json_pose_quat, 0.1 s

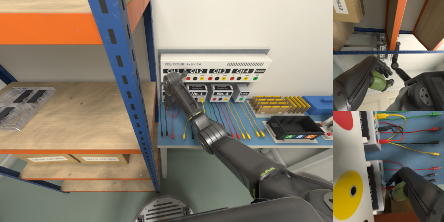R 652 -94 79, 67 39 -63, -43 -49 -76, 0, tips 4 45 120, 16 60 126, 6 45 63, -10 43 56, -22 42 51. L 68 212 47, -6 -75 66, -96 22 15, 10, tips 15 -34 125, 21 -59 126, 4 -59 126, -13 -60 122, -28 -62 109. Base. Head -9 49. Camera 93 -12 609, 66 -10 -75, -15 -99 0
{"right": {"position": [0.652, -0.094, 0.079], "rotation": [0.347, -0.826, 0.367, -0.252], "gripper": 0.000, "thumb": [0.004, 0.045, 0.120], "index": [0.016, 0.060, 0.126], "middle": [0.006, 0.045, 0.063], "ring": [-0.010, 0.043, 0.056], "little": [-0.022, 0.042, 0.051]}, "left": {"position": [0.068, 0.212, 0.047], "rotation": [0.731, 0.307, -0.272, 0.546], "gripper": 0.010, "thumb": [0.015, -0.034, 0.125], "index": [0.021, -0.059, 0.126], "middle": [0.004, -0.059, 0.126], "ring": [-0.013, -0.060, 0.122], "little": [-0.028, -0.062, 0.109]}, "base": [0.000, 0.000, 0.000], "head": [-0.149, 0.848]}

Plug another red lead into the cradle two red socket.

{"right": {"position": [0.661, -0.090, 0.081], "rotation": [0.353, -0.823, 0.362, -0.259], "thumb": [0.017, 0.063, 0.112], "index": [0.021, 0.029, 0.112]}, "left": {"position": [0.069, 0.212, 0.047], "rotation": [0.731, 0.307, -0.271, 0.546], "little": [-0.028, -0.061, 0.109]}, "base": [0.000, 0.000, 0.001]}
